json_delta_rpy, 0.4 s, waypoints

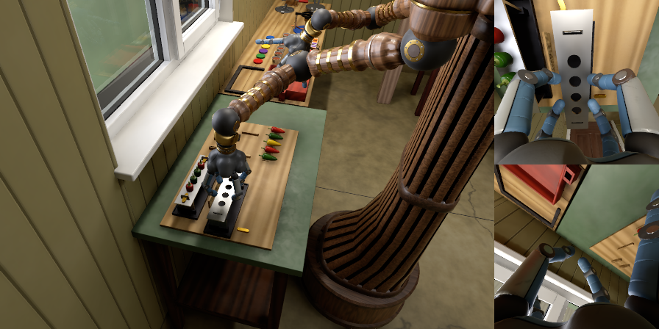R 610 -222 253, 55 2 -83, 1 100 3, 16, tips 0 -18 179, 146 0 157, 0 18 179, -146 0 157. L 553 466 120, 1 -1 -100, -62 -78 1, 68, tips 0 41 179, 48 -6 179, 4 -47 179, -44 4 178. Camera 186 1207 981, 27 -69 -67, -92 -39 2

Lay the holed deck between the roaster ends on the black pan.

{"right": {"position": {"x": 0.7, "y": -0.4, "z": -0.6}, "thumb": {"thumb_x": 0.0, "thumb_y": -0.1, "thumb_z": 0.0}, "index": {"index_x": 0.0, "index_y": 0.0, "index_z": 0.2}, "middle": {"middle_x": 0.0, "middle_y": -0.2, "middle_z": 0.3}, "ring": {"ring_x": 0.0, "ring_y": 0.0, "ring_z": 0.1}}, "left": {"position": {"x": 0.0, "y": 0.0, "z": -16.0}, "rotation": {"roll": -0.1, "pitch": -0.1, "yaw": 0.0}, "grip": 0.27, "thumb": {"thumb_x": 0.0, "thumb_y": -10.1, "thumb_z": -3.5}, "index": {"index_x": -16.4, "index_y": 5.7, "index_z": -4.8}, "middle": {"middle_x": -3.7, "middle_y": 14.7, "middle_z": -4.5}, "ring": {"ring_x": 13.4, "ring_y": -3.8, "ring_z": -4.6}}}
